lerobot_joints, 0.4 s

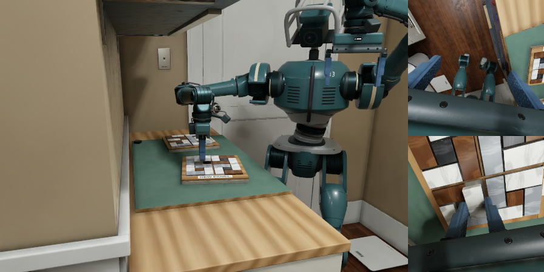R joints 65 70 -63 110 -96 96 105, 413 -350 66, 0 0 -100, 92 38 -1, 28. L joints 133 18 -111 72 -50 98 -131, 481 97 335, 0 0 -100, 0 -100 0, 110. Torso joints 352. Base. Camera 1366 -12 398, -91 -32 -25, -33 95 -1
{"right_j1.pos": 65.4, "right_j2.pos": 70.3, "right_j3.pos": -63.2, "right_j4.pos": 109.8, "right_j5.pos": -96.5, "right_j6.pos": 96.3, "right_j7.pos": 104.9, "right_grip.pos": 25, "left_j1.pos": 133.1, "left_j2.pos": 18.1, "left_j3.pos": -111.0, "left_j4.pos": 71.6, "left_j5.pos": -50.1, "left_j6.pos": 98.4, "left_j7.pos": -131.2, "left_grip.pos": 100, "t1.pos": 352.2, "forward.pos": 0.0, "left.pos": 0.0, "turn_left.pos": 0.0}

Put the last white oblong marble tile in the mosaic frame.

{"right_j1.pos": 65.3, "right_j2.pos": 69.4, "right_j3.pos": -63.3, "right_j4.pos": 109.4, "right_j5.pos": -96.9, "right_j6.pos": 96.2, "right_j7.pos": 105.2, "right_grip.pos": 20, "left_j1.pos": 133.1, "left_j2.pos": 18.2, "left_j3.pos": -110.9, "left_j4.pos": 71.6, "left_j5.pos": -50.0, "left_j6.pos": 98.4, "left_j7.pos": -131.2, "left_grip.pos": 100, "t1.pos": 352.1, "forward.pos": 0.0, "left.pos": 0.0, "turn_left.pos": 0.0}
